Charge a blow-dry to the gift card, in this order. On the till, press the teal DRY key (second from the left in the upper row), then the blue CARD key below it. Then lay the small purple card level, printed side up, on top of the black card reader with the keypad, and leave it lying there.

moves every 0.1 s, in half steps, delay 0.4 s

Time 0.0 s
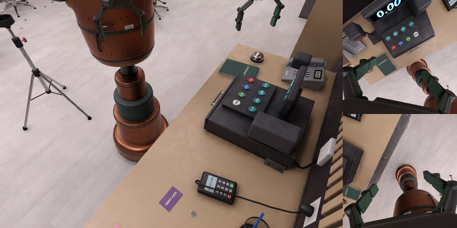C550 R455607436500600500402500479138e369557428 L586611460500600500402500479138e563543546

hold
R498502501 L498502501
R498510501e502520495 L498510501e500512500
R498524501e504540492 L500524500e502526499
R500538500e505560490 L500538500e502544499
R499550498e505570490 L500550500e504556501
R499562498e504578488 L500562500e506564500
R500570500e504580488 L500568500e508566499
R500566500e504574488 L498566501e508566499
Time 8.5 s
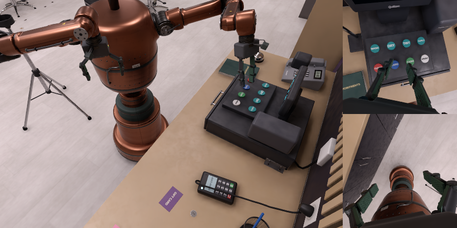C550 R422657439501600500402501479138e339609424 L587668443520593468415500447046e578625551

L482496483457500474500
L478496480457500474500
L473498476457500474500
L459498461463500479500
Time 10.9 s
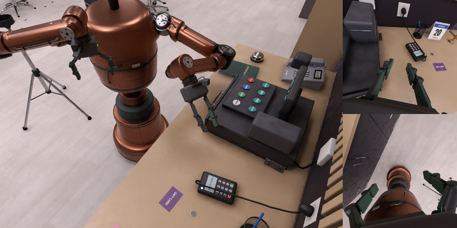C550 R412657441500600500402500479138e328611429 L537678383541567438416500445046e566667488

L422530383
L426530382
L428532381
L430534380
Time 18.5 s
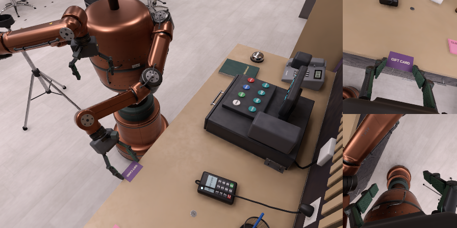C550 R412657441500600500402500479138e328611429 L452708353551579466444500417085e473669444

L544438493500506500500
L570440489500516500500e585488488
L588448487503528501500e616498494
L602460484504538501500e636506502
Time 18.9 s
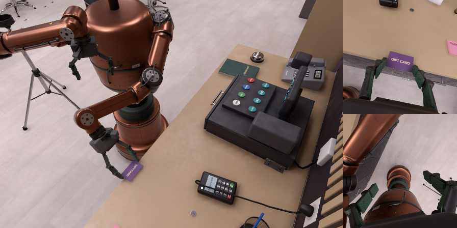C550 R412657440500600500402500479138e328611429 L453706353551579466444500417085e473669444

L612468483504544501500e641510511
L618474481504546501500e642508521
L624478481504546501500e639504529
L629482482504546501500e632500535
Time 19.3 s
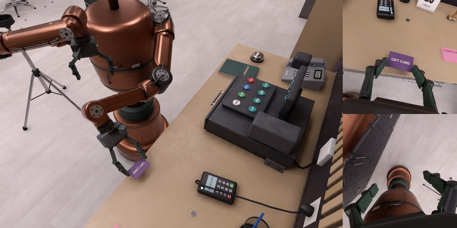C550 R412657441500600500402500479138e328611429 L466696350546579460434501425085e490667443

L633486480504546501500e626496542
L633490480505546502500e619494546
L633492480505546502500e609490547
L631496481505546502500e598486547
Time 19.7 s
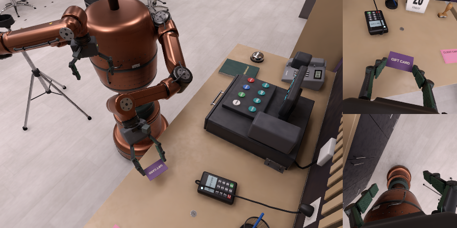C550 R412657441500600500402500479138e328611429 L483692348535581453418502442085e508668445

L628498480503546501500
L623500482503546501500
L619504483503546501500
L611504484503546501500
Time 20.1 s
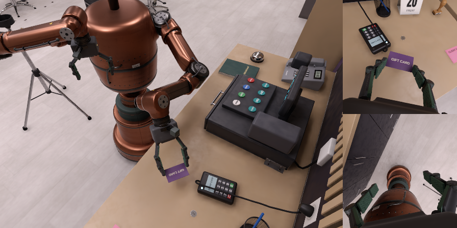C550 R412657441500600500402500479138e328611429 L507691344519583447405502469085e532667454

L603506486503546501500
L593510487504546501500
L583512489504546501500
L571518491504544501500
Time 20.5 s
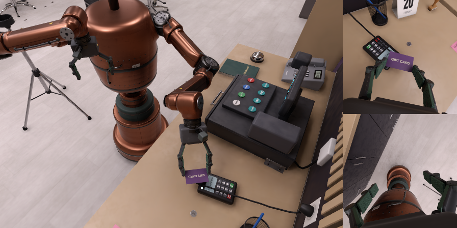C550 R412657441500600500402500479138e328611429 L525691341506584446400502491085e540664459

L556522491503544501500
L539526495502536499500
L525530498
L511528501
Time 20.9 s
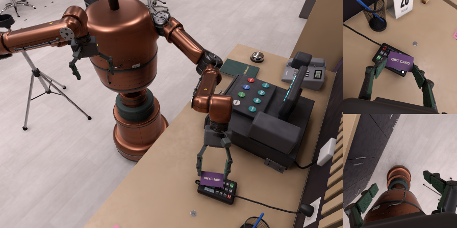C550 R412657441500600500402500479138e328611429 L540693339491585449402501518085e544659460

hold
hold
hold
L502500499500500500514
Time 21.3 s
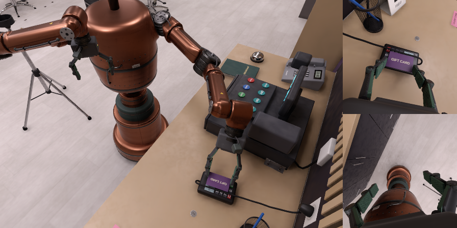C550 R412657441500600500402500479138e328611429 L547698338481586452407500536085e540655457

hold
hold
hold
L498494501
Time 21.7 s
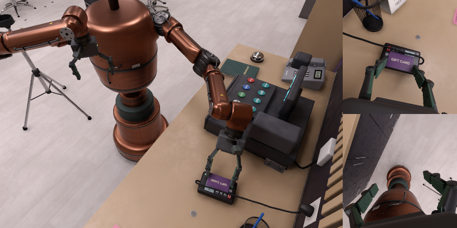C550 R412657441500600500402500479138e328611429 L547699338482586452407500536085e540655457

L495478504
L490456508
L476432517
L459418529
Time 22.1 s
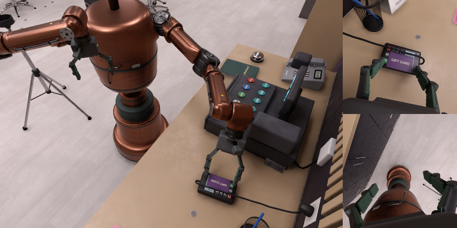C550 R412657441500600500402500479138e328611429 L547699338481586452407500536099e539655456

L440422541e545494533
L428432550
L425450553
L431464547
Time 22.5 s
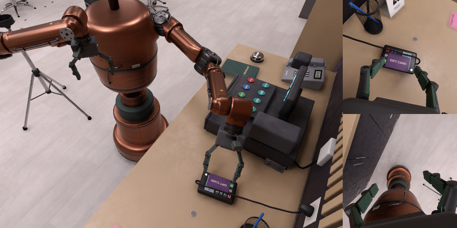C550 R412657441500600500402500479138e328611429 L545692339482586452407500536099e541654457

L452478533
hold
hold
hold
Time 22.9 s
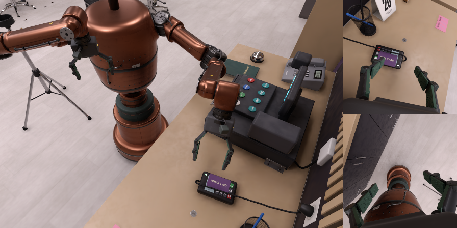C550 R412657441500600500402500479138e328611429 L534681347482586452407501536099e548654463

hold
hold
hold
hold
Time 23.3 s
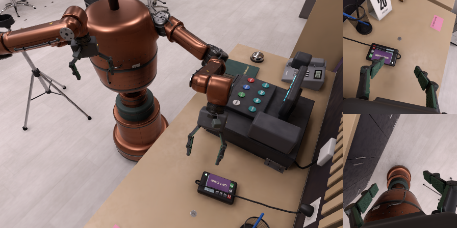C550 R412657441500600500402500479138e328611429 L529680350482586452407500536099e550655465

hold
hold
hold
hold
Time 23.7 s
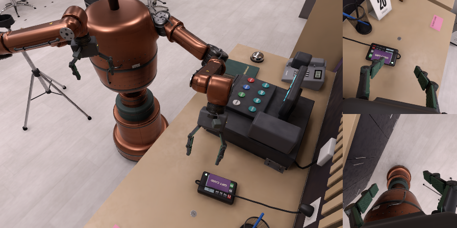C550 R412657441500600500402500479138e328611429 L529680350482586452407500536099e550655465

hold
hold
hold
hold
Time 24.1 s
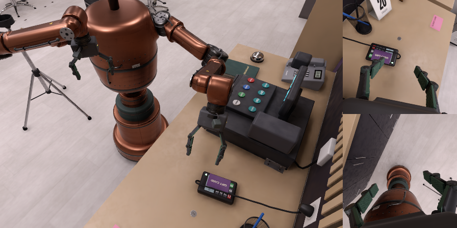C550 R412657441500600500402500479138e328611429 L529680350482586452407500536099e550655465

hold
hold
hold
hold
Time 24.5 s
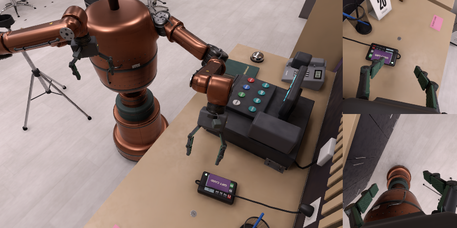C550 R412657441500600500402500479138e328611429 L529680350482586452407500536099e550655465

done
